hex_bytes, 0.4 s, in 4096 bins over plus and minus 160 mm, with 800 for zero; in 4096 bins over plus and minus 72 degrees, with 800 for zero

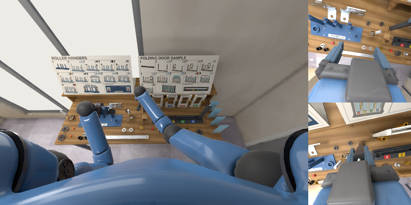R -88 754 493, 0 94 34, 100 0 1, 28. L -320 663 338, 0 92 39, 100 0 0, 94. Base. Head 0 58. Camera 956, 0 85 53, 100 0 0

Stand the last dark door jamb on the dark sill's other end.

88A83361F800800800FFF800800800800800800000800800800800800
